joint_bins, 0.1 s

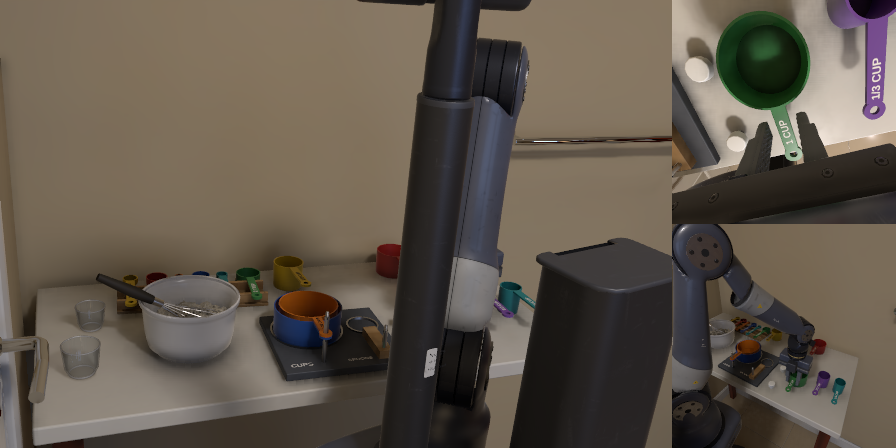R joints 46 20 107 0 53 -37, 298 -248 902, -1 1 -100, -17 -99 -1, 30. Torso joints 445. Base. Camera -577 593 1491, 79 -51 -35, -52 -85 7

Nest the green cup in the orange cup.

128 128 128 128 128 128 70 128 128 128 128
